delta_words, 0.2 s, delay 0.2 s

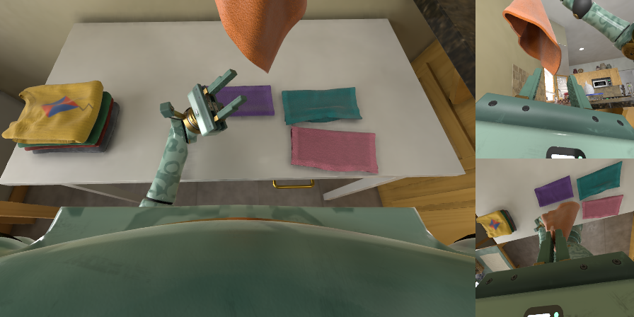R 36 -50 344, -8 99 6, 100 9 -4, 6. L -6 288 267, 70 -71 8, 36 25 -90, 47. Base. Head 0 69. Camera 1292, 0 93 36, 100 0 0

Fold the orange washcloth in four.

R left 10 down 2 away 5 tipaway 1 cw 3 tipleft 1 close 1 L left 4 down 1 away 3 tipaway 2 ccw 2 tipright 1 B500500500
